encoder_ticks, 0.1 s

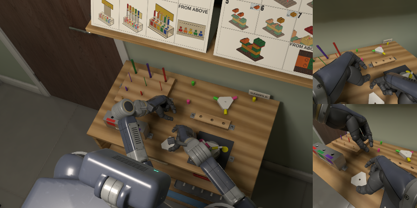R joints 32 30 -86 97 23 -49 60, 429 101 47, -13 57 -81, 98 22 -1, 46, tips 15 5 124, 15 89 126, 7 44 75, -10 41 66, -22 39 60. L joints -47 35 75 103 11 -92 -17, 506 126 113, 0 -57 -82, -100 0 0, 9, tips 15 -30 124, 15 -64 126, 6 -43 74, -10 -41 66, -21 -39 59. Torso joints 610. Base. Camera -105 -265 1445, 41 30 -86, 38 -91 -14
2416,2393,1068,3150,2309,1489,2731,46,15,5,124,15,89,126,7,44,75,-10,41,66,-22,39,60,1513,2448,2903,3221,2171,999,1852,9,15,-30,124,15,-64,126,6,-43,74,-10,-41,66,-21,-39,59,610,0,0,2048

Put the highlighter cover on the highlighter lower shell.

2396,2382,1075,3138,2281,1492,2745,46,15,5,124,16,89,126,7,44,75,-10,41,66,-21,39,59,1513,2448,2903,3221,2171,999,1852,8,15,-29,124,15,-63,126,6,-44,74,-10,-40,66,-22,-39,60,610,0,0,2048
